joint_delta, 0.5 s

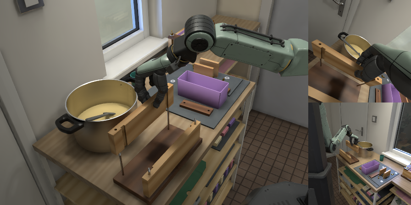R joints 13 10 99 -19 -75 38, 625 -169 201, 8 4 -100, 65 -76 2, 14, tips 19 39 148, 30 72 150, 7 72 149, -14 51 67. Torso joints 802. Base. Camera 757 498 703, -17 -78 -60, -97 24 -4

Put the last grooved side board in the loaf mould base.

R500495490501518507486t502527490i498486495m500487495r500499501 B500500500
